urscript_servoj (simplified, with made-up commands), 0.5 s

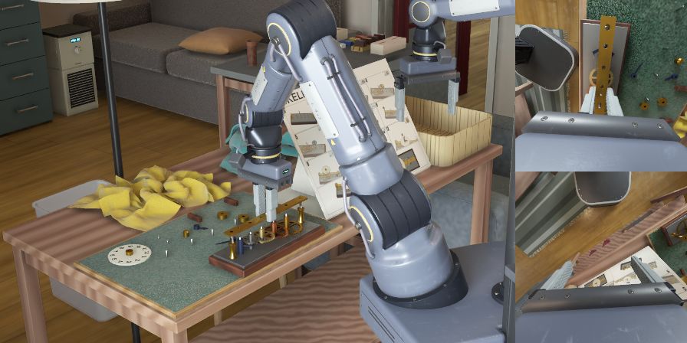R joints -34 26 -5 87 -16 77 35, 443 -42 1048, 0 0 -100, 0 100 0, 110. L joints 5 15 -11 113 -23 48 -60, 394 338 892, 0 1 -100, 86 51 0, 19. Torso joints 471. Base. Camera -1151 777 1632, 89 -25 -37, -28 -96 -4
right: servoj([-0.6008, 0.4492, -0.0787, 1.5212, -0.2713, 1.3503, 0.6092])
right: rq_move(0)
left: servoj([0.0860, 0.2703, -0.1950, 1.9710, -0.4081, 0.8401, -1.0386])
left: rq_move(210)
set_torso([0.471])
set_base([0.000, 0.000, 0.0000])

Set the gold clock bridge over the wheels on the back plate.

left: servoj([0.0954, 0.2974, -0.2014, 1.9854, -0.4140, 0.7961, -1.0346])
left: rq_move(255)
set_base([0.000, 0.000, -0.0002])
